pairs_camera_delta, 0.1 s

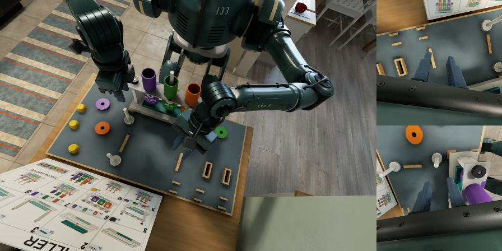R -196 -98 509, -14 39 91, 11 -91 40, 30. L -23 76 506, -42 63 65, -73 -66 17, 30. Base. Camera 1416, 14 -39 -91

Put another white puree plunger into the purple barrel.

R: position x=-16 y=+19 z=+37 rotation rx=-0.2 ry=-0.1 rz=+0.0 | L: position x=+0 y=+0 z=+0 | base forward=+0 left=+0 turn_left=+0.0
